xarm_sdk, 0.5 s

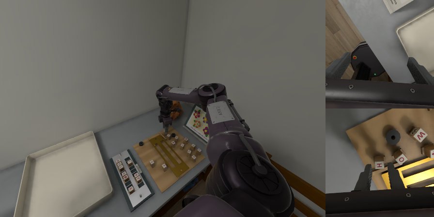R 502 -537 64, 0 0 -100, -86 51 0, 30. L 444 266 292, 0 0 -100, 67 -75 0, 110. Base. Camera 114 -68 662, 54 -61 -58, -75 -66 0
right.set_servo_cartesian([501.8, -537.4, 63.7, -179.9, 0.0, -120.8])
right.set_gripper_position(230)
left.set_servo_cartesian([443.8, 266.0, 292.0, -179.9, 0.1, 41.7])
left.set_gripper_position(850)
base.move(0.0, 0.0, 0.0)

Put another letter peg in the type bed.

right.set_servo_cartesian([502.4, -537.6, 36.4, -179.9, 0.0, -120.8])
left.set_servo_cartesian([443.9, 266.1, 291.9, -179.9, 0.1, 41.7])
base.move(0.0, 0.1, 0.0)
